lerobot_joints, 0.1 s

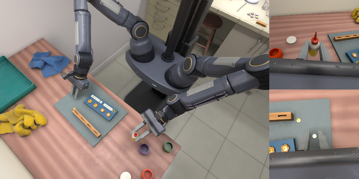R joints 28 39 35 110 87 -35 68, 550 -215 46, 51 1 -86, 2 -100 1, 20. L joints 42 27 40 131 -1 -31 139, 517 193 137, 86 -25 -44, -28 -96 0, 26. Torso joints 483. Base. Camera 681 280 841, -41 -30 -86, -66 75 5
{"right_j1.pos": 27.9, "right_j2.pos": 39.4, "right_j3.pos": 35.3, "right_j4.pos": 109.6, "right_j5.pos": 87.2, "right_j6.pos": -34.9, "right_j7.pos": 68.3, "right_grip.pos": 18, "left_j1.pos": 42.4, "left_j2.pos": 26.5, "left_j3.pos": 40.1, "left_j4.pos": 131.4, "left_j5.pos": -1.3, "left_j6.pos": -30.6, "left_j7.pos": 138.9, "left_grip.pos": 23, "t1.pos": 483.0, "forward.pos": 0.0, "left.pos": 0.0, "turn_left.pos": 0.0}

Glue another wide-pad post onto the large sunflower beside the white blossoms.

{"right_j1.pos": 28.2, "right_j2.pos": 40.6, "right_j3.pos": 34.5, "right_j4.pos": 109.8, "right_j5.pos": 85.2, "right_j6.pos": -33.8, "right_j7.pos": 69.9, "right_grip.pos": 16, "left_j1.pos": 42.4, "left_j2.pos": 26.5, "left_j3.pos": 40.1, "left_j4.pos": 131.5, "left_j5.pos": -1.3, "left_j6.pos": -30.6, "left_j7.pos": 138.9, "left_grip.pos": 21, "t1.pos": 483.0, "forward.pos": 0.1, "left.pos": 0.0, "turn_left.pos": 0.0}
